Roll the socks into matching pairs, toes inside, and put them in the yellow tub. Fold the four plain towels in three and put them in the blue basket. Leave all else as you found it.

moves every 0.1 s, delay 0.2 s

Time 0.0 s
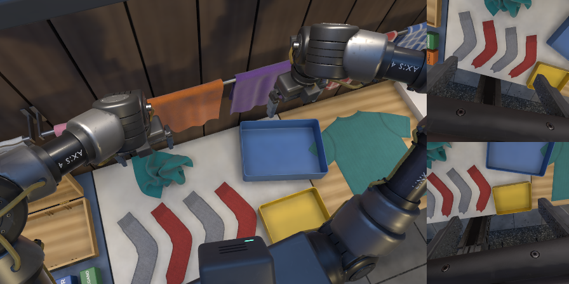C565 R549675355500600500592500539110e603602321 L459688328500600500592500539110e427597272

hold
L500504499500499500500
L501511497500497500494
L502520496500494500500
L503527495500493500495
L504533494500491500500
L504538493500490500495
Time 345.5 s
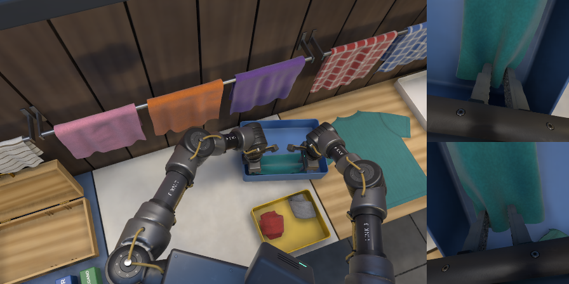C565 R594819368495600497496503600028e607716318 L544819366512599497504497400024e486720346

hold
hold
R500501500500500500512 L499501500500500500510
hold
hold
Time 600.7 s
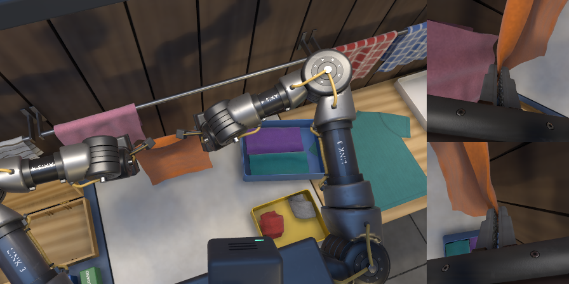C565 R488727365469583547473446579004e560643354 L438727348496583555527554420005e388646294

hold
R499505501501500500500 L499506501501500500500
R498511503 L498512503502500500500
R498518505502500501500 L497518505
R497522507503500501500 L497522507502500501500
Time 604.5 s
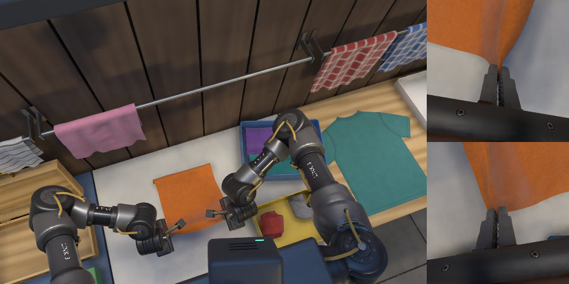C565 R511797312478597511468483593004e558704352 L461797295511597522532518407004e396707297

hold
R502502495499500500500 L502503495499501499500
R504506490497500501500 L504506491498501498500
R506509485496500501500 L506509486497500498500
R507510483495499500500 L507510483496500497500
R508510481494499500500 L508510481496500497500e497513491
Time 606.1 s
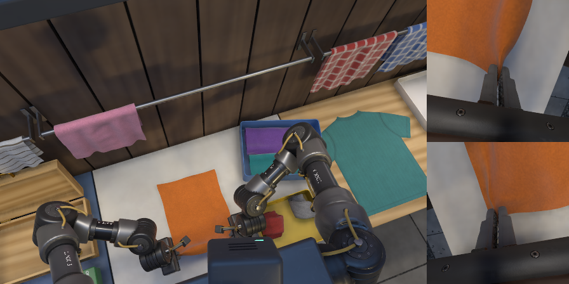C565 R518806293479597493468499595004e568717348 L469805277521597508532501405004e395719289

hold
hold
hold
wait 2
R500500501
hold
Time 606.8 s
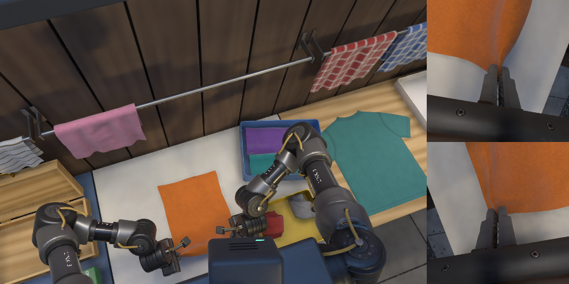C565 R519806293478597493468500595004e568716348 L469805276522597507532500405004e395719289

hold
hold
R499497506501500499500 L499497507501500501500
R498493513502500499500 L497494515502500501500
R496490521503501499500 L495491525502501501500
R495489526503501499500 L494490530502501501500
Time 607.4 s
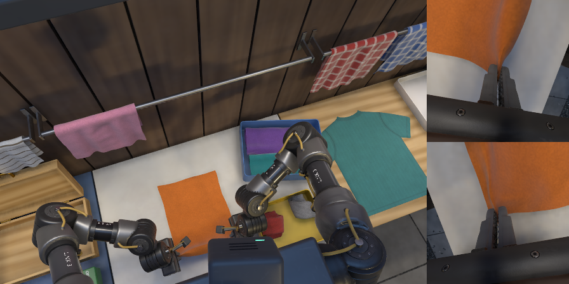C565 R518805294479597493468499595004e568715348 L469805277521597508532501405004e395718289

R494490529503501499500 L493490533503501501500
R494493528502501499500 L493493531e496483507
R494499525499501498500 L493498527499500499500e494486503
R493504523496500498500 L493504523496500498500e494490501
R493510521492500497500 L493510520492500497500
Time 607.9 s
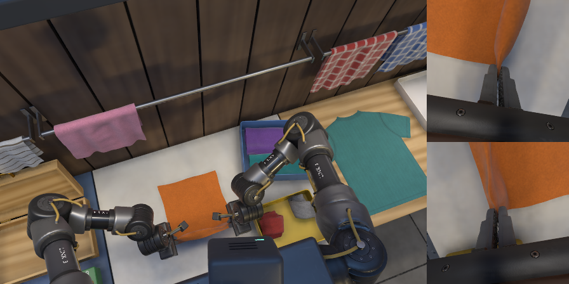C565 R516801306480598498469495595004e567707352 L466801291520597511531505405004e393711293

R494513520490500497500 L494513519489500497500
R494515518489500497500 L495514517489500496500
R495516516489500497500 L495515515489500496500
R496515514490500497500 L495515513490500497500
R496515513491500497500 L496515512491500497500
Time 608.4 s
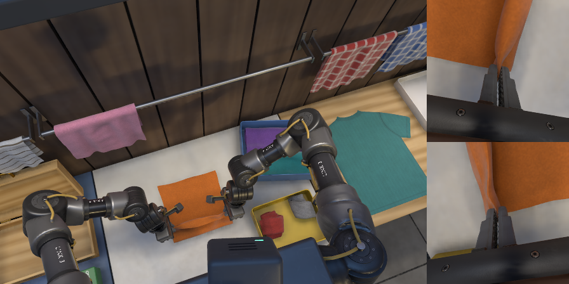C565 R513806317485598486469509595004e569705353 L463806302524597498531491405004e392708294

R496516512491500497500 L496515512492500497500
R496516511492500497500 L496516511492500497500
R497516510493500498500 L497515511493500498500
R498515509494500498500 L498514509494500498500
R498512506494500498500 L498512507495500499500
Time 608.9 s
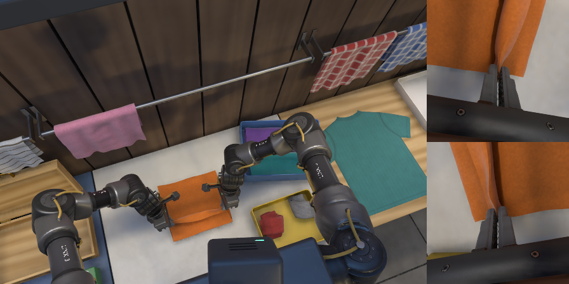C565 R511814323490595470470526592004e565709351 L461813308530594483529474408004e397711296

R498508505496500498500 L498509505496500499500
R499505503
L499502500
hold
hold
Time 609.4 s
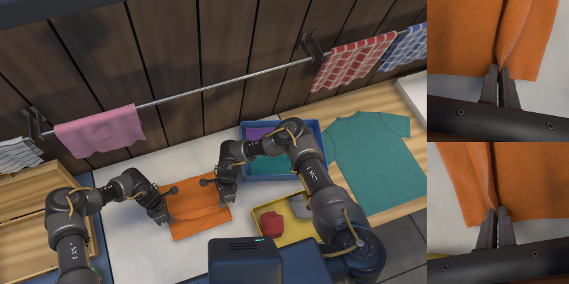C565 R509819327492592463471534589004e560712349 L460819311532592476529466410004e402714298

hold
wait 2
R500500500499500500500
L500501499
hold
hold
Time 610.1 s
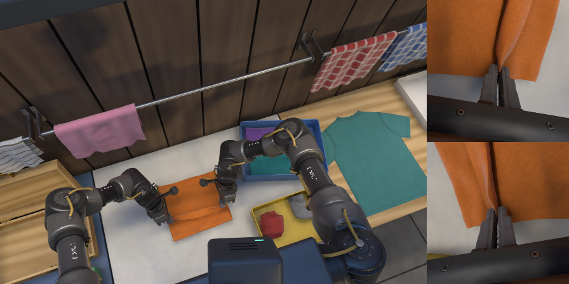C565 R509819327492592462471534589004e560712349 L460819311532592476529466410004e402714298

hold
R501498496
R501497492e502497501 L500499499
R502496489e503498501 L500499498
R502496487e504498501 L501499498
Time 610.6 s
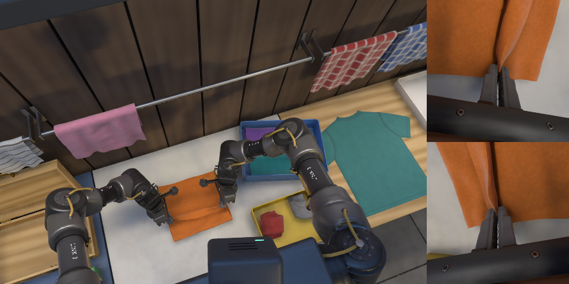C565 R510819325492592462471534589004e560712350 L459819311532592476529466410004e402714297

R503498486e505501500 L501500497
R504500486e504502499
R504502487e504503499 L501500498
R503502489
R502502494
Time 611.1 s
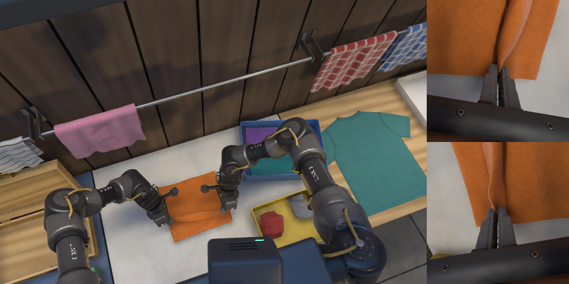C565 R511818319492592462471534589004e562712350 L460819310532592476529466410004e402714297

L499499500
hold
hold
R500500499
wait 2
R501494498499500500500 L502493495499500500500
R502488495498500499500 L503485491498500499500
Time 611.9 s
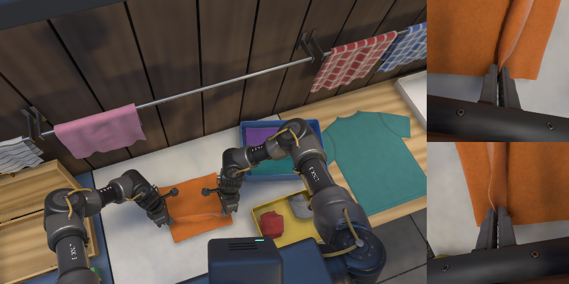C565 R511819317492592462471534589004e563713349 L460819310532592476529466410004e402714297

R503482493497500499500 L504477486497500499500
R504479491497500499500 L505474483496500499500e489486500
R504480490496500499500 L506476482496500499500e491487500
R505484488495500498500 L506482481495500498500e493492499
R506492486495500498500 L506489482495500498500
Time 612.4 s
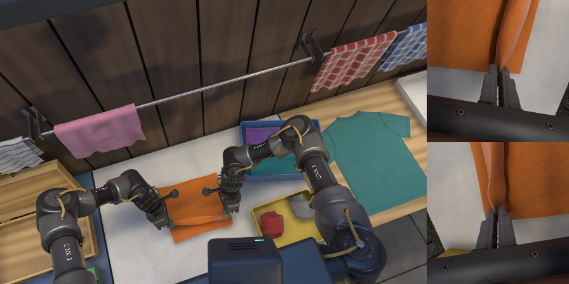C565 R513811314493591459471537588004e565709351 L462810304533590472529463412004e397709297

R506497484495500498500 L506495482495500498500
R506500483495500498500 L505498484495500499500
R505500485495500498500 L504499487495500499500
R502502492495500499500 L502501494495500498500
R500504500496500499500 L500505501496500498500
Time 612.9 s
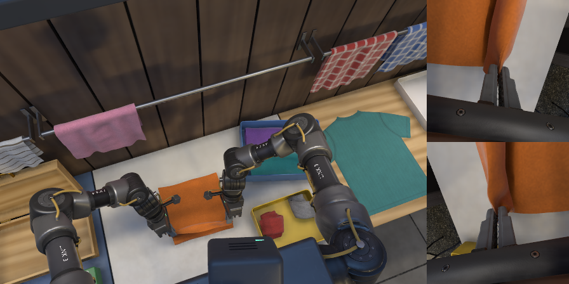C565 R515808308495588453473545585004e566709351 L464806296535587466528456415004e396709296

R498507505496500499500 L498509508496500499500
R498510507497500499500 L497512511497500499500
R498511508497500499500 L496514512497500499500
R497511509497500499500 L495514512497500499500
R496510510 L496513513
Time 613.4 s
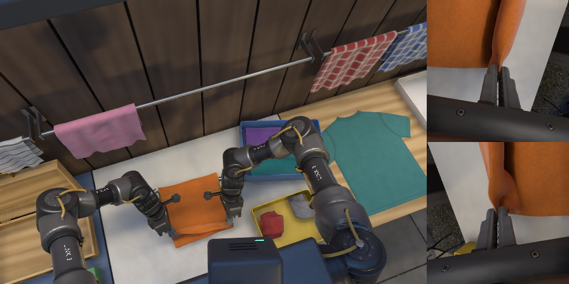C565 R515811307497584447474551582004e564712350 L464809297537584460526449418004e399712297

R496510511498500499500 L495512514498500500500
R496510512 L495512514498500500500
R496509512498500499500 L495512514
R496507511 L496511512499500500500
R497506508 L497508510
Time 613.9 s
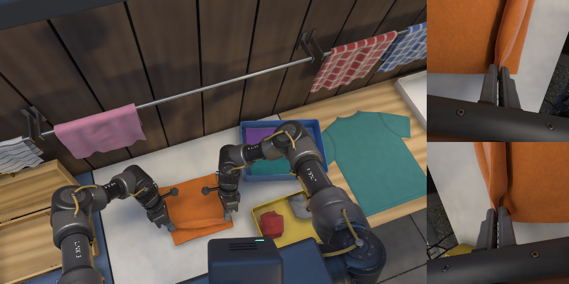C565 R513816313498582443474554580004e559715348 L462815304538582456526445420004e407715299

R499504505 L498505506499500500500
hold
R500500500
hold
hold
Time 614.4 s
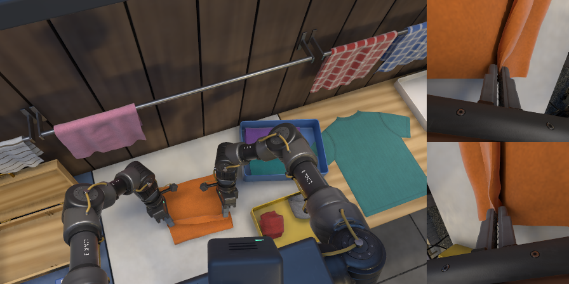C565 R512819316499582442475555579004e555716347 L461819308538581455526444421004e412717301

R500500500502500501514 L499499501503500501514
R499499502506500502500 L499499501507500502513
R499498503510500503500e511492506 L499498502510500503500
R499498504512500504516 L499498503512500503515
R499498504513500504500 L499497504513500504500
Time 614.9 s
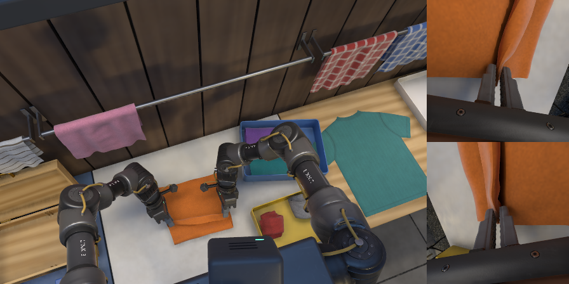C565 R512818317497585447474551582015e557715347 L460819308536584460527449418016e410716300

R498498505512500504503 L499498504512500504510
R497499507510500503500 L499499505510500504500
R497501509509500503500 L498501506509500504500e494495499
R496502513508500503500 L498501507508500504500
R496502516508500502504 L496500509507500504504
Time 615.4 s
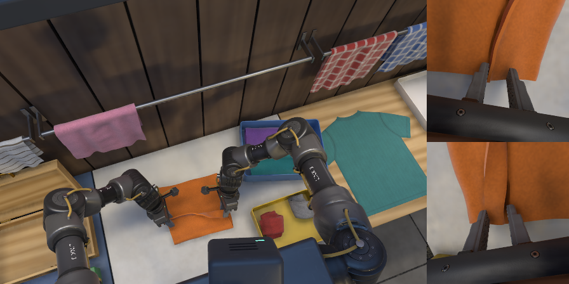C565 R511818320491594466471530591027e563712350 L460818310530593479529470409027e401713297

R495501519508500502500 L496500512506501504500
R494500521507500501500 L495500513506501504500
R493500523507500501500 L496500514506500504500
R492500522507499501500 L496500515506500504500
R493500523506499501500e493494502 L495500518506500504500
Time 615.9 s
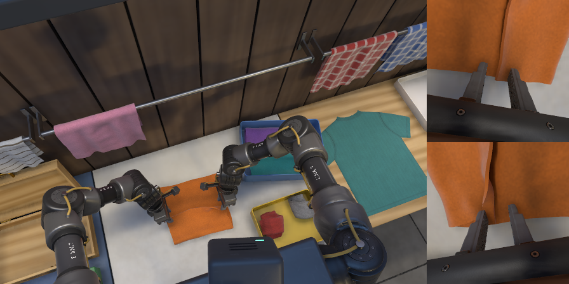C565 R508818328489597477470519594031e563711350 L458818315524596488530481407031e401712298

R493499525506500501503e493493502 L493499522506500504505
R492498528506500501500e493493502 L491498527505500503500
R491498529507500501500e492494501 L490498531505500503500
R491497529506500500500 L490498532505500503497
R492497527506500500500 L491497530505501503500
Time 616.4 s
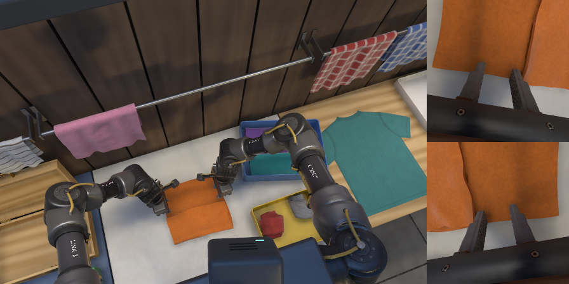C565 R505818341487598488469508595034e560708351 L454818327518598498531492405036e403710300

R493497523505500500500 L492497525504500503500
R495498517 L494498519503500502500
R497498510502500500500 L497499511
hold
hold
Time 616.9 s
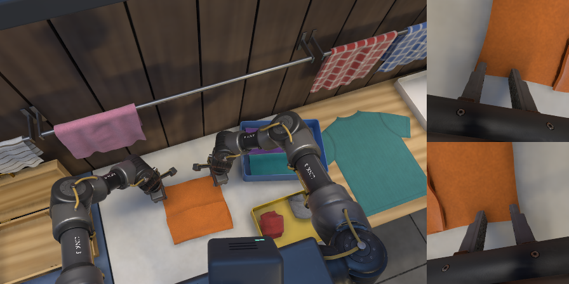C565 R501817353487599495469501595034e556706351 L451817339514599504531500405033e407708303

hold
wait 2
R500504501500500499500 L500503500500500502500
R500508501501500498500 L500507501499500503500
R500512502501500496500 L500511501498500504500
R500513502502500495500 L500513501498500505500
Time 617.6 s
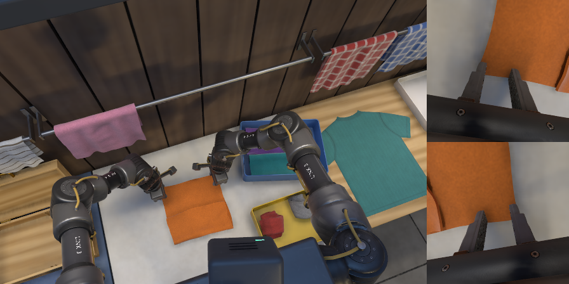C565 R501817353487599496469500595034e555706351 L450817340513599504531500405033e408708303

R500511502502500495500 L500512500499500505500
R499508501 L500509500499500504500
R500504501501500498500
R500502500
hold
